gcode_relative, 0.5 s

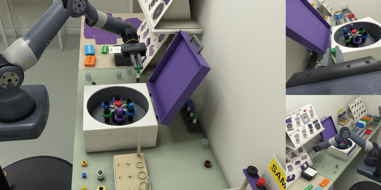R 573 113 187, 10 -94 -33, -99 -11 0, 15. Base. Camera 400 -862 792, 16 78 -61, 99 -16 6

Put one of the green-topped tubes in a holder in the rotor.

G91 G1 X-97.1 Y-63.5 Z57.4 A0.1 B-0.2 C-9.2 S9.7
